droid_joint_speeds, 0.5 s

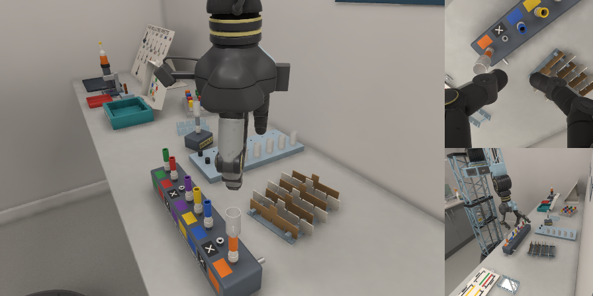R joints 33 58 4 110 -6 11 -79, 572 -278 203, 2 3 -100, 59 81 4, 27, tips 0 -27 176, 30 119 162, 0 24 177, -30 114 165. Torso joints 857. Base. Camera 405 -584 434, 37 78 -50, 90 -44 -2

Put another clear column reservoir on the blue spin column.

[-0.43, 0.11, -0.05, -0.14, 0.21, 0.02, 0.19, 0.82, 0.000, 0.000, 0.000, 0.000, 0.006, -0.004, 0.000, 0.002, 0.002, 0.000, 0.009, -0.008, 0.002, 0.000, 0.000, 0.000]
